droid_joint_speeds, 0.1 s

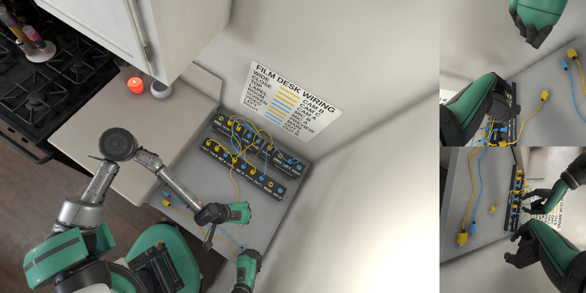R joints 10 11 -13 134 20 -78 -64, 477 -114 140, 71 -21 -67, 30 96 1, 16, tips 15 25 124, 15 69 125, 7 43 74, -10 40 67, -21 39 60. L joints 111 42 -114 118 49 -50 48, 511 57 141, 30 16 -94, -73 67 -12, 12, tips 15 -28 124, 16 -66 126, 6 -44 74, -10 -40 66, -21 -39 59. Torso joints 289. Base. Camera 346 77 1028, 25 27 -93, 86 -51 8

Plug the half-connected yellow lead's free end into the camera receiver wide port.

[0.00, 0.00, 0.00, 0.00, 0.01, 0.00, 0.00, 0.84, 0.000, 0.000, 0.000, 0.000, 0.000, 0.000, 0.000, 0.000, 0.000, 0.000, 0.000, 0.000, 0.000, 0.000, 0.000, -0.23, 0.15, 0.06, -0.27, 0.32, 0.46, -0.01, 0.87, 0.000, 0.000, 0.000, 0.000, 0.000, 0.000, 0.000, 0.000, 0.000, 0.000, 0.000, 0.000, 0.000, 0.000, 0.000, 0.000, 0.000, 0.000, 0.00]
